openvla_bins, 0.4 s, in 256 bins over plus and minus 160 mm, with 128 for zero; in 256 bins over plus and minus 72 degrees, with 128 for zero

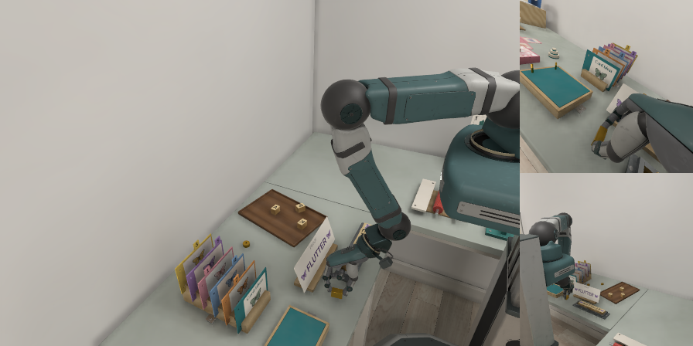R 210 314 973, -6 96 29, -94 -15 32, 13, tips 15 27 124, 16 67 126, 7 43 68. Camera 847, -6 -84 -54

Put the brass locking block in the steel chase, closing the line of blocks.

153 80 161 138 131 147 0 128 128 128 128 128 128 128 128 125
